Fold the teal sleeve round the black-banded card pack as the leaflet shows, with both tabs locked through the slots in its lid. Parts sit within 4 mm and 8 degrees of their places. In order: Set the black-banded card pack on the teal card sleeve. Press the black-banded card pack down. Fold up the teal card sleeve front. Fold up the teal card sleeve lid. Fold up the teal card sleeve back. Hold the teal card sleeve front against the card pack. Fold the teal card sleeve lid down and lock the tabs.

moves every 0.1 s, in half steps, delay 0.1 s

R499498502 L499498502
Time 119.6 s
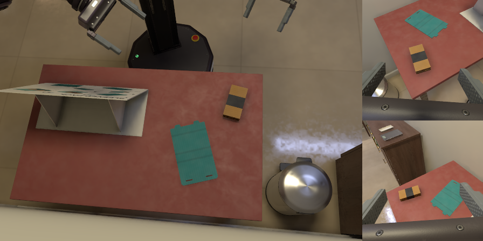C572 R456677366578543456449505414110e340687414 L549715397461560430421516559110e579695518

L495502493503498500500
L489510479506494499500
L482524458510488500500
L475536442516484500500
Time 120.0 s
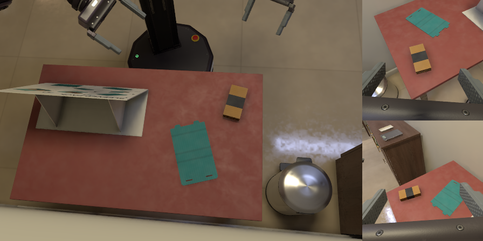C572 R456677366578544456449505414110e340687413 L547717392464563431418513555110e582694512

L471548434518482499500
L471558434518482499500
L473564438518482499500
L475568442516482500500
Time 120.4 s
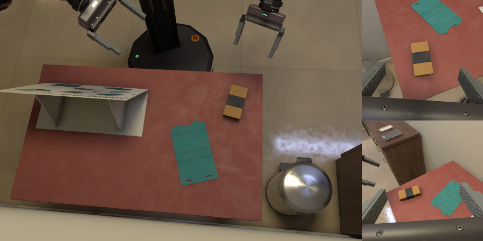C572 R456677366578544456449505414110e340687414 L541730377472572437411506546110e587693489

L476572446514484498500
L477576449514484498500
L477576451513486500500e489508417
L479574456513488500500
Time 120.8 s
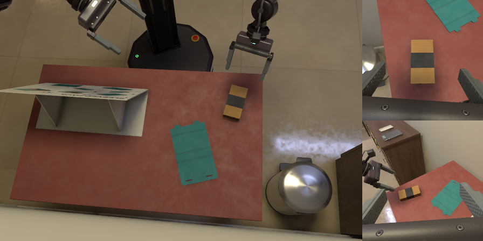C572 R456677366578544456449505414110e340687414 L536747365480579443407502536110e586695470

L486562463510488500500
R499500504 L490548477507492501500
L494526488503496500500
L497508498
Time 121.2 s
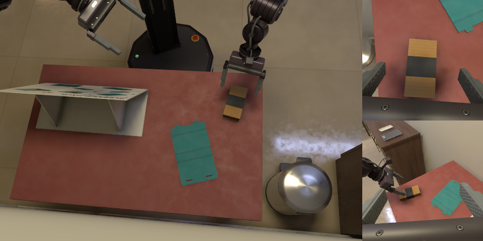C572 R455678366578544456449505414110e340687414 L533757359483583446405500530110e583697460

hold
hold
hold
hold
hold
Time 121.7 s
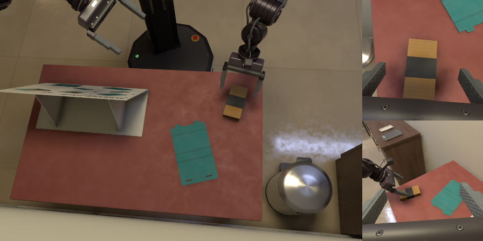C572 R455677366578544456449505414110e340687414 L533758359483583446405500530110e583697460

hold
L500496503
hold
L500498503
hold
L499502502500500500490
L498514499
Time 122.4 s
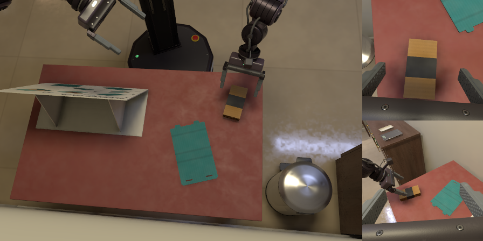C572 R455677366578544456449505414110e340687414 L533757359483582446405500530110e583697460

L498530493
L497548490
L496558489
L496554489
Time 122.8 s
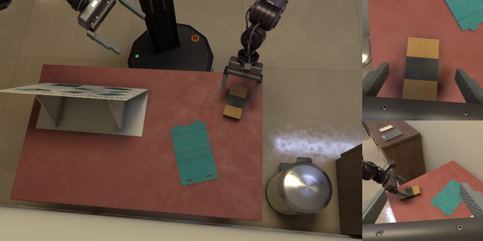C572 R455677366578544456449505414110e340687414 L533766357483583446405500530100e582701458

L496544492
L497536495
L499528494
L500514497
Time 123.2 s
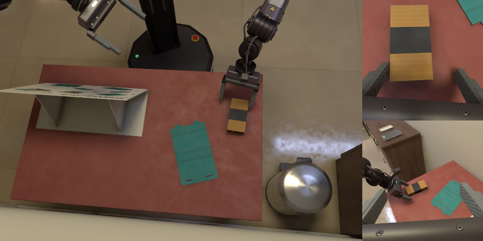C572 R455677366578544456449505414110e340687414 L532775354483583446405500530100e581705456

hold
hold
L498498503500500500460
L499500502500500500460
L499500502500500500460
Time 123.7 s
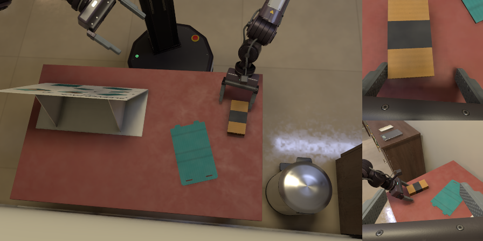C572 R455677366578544456449505414110e340687414 L532776354483583446405500530100e581705455

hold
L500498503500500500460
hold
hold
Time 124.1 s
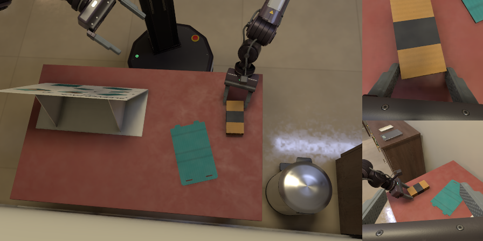C572 R455677366578544456449505414110e340687414 L532777354483583446405500530066e581705455

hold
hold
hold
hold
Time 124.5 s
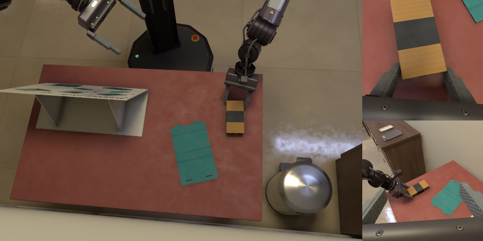C572 R455677366578544456449505414110e340687414 L532777354483583446405500530065e581705455

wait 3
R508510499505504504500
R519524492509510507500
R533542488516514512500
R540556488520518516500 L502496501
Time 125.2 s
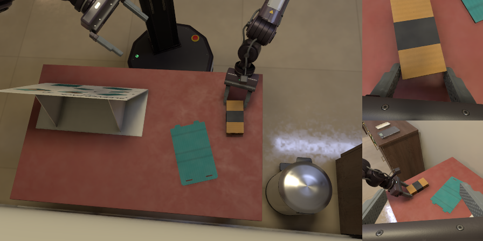C572 R458681365574549454444507417110e345684407 L532776354483583446405500530065e580705455

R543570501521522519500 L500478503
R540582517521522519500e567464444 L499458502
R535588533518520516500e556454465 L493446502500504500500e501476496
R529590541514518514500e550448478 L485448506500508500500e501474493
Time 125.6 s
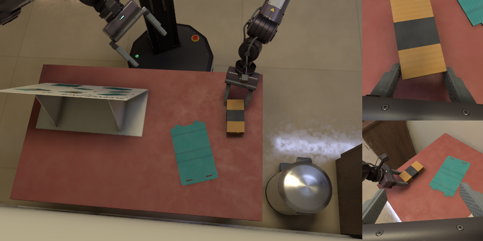C572 R468698365559566454431512428110e359675395 L532771354483583446405500530065e581702455

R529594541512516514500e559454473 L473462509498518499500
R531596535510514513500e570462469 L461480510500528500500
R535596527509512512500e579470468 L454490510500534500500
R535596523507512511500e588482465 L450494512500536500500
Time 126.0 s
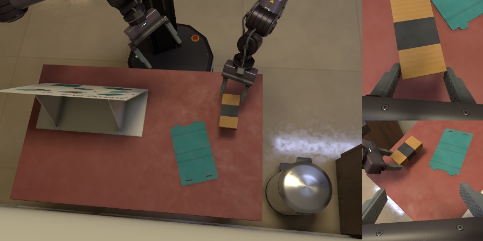C572 R475719373547575453422510438110e373666389 L525764356475583450411500545065e581699454

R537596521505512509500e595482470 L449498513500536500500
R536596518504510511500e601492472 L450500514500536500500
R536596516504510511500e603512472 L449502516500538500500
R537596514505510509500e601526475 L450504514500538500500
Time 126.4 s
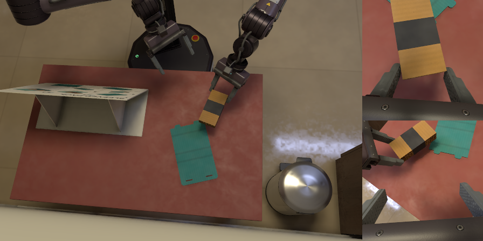C572 R483741377536580453416505445110e396665383 L514764358462583459427500568065e579699450

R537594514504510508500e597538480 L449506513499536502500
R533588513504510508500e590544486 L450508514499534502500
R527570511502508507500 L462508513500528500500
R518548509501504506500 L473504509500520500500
